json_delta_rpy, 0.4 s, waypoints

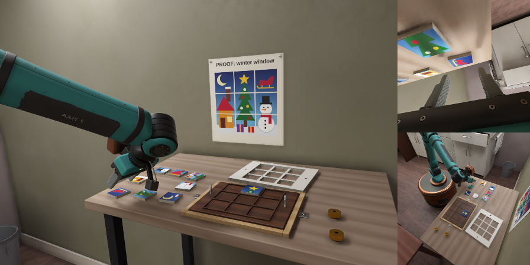R 699 -190 49, 22 73 -64, -96 28 0, 56. Camera 93 -699 326, 90 39 -20, 39 -92 -6

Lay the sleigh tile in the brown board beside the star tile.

{"arm": {"position": {"x": 5.9, "y": 18.9, "z": -27.2}}}
